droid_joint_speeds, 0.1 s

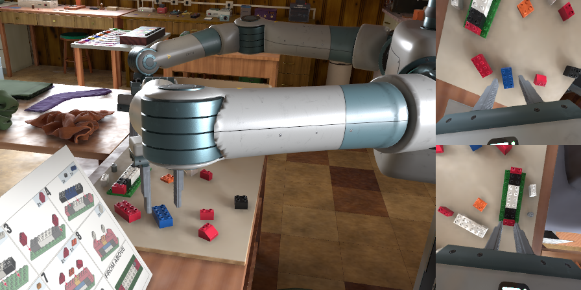R joints 91 15 -101 65 -78 74 -46, 737 -39 56, -1 17 -99, 100 6 0, 30. L joints 94 39 -102 108 90 -79 17, 580 189 56, 0 0 -100, -78 -63 0, 58. Torso joints 627. Base. Camera 254 974 580, 23 -89 -41, -96 -26 3

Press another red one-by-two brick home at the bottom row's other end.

[-0.03, -0.02, -0.01, 0.01, -0.03, -0.03, 0.02, 0.84, 0.00, 0.00, 0.00, 0.00, 0.00, 0.00, 0.00, 0.55, 0.000, 0.000, 0.000, 0.00]
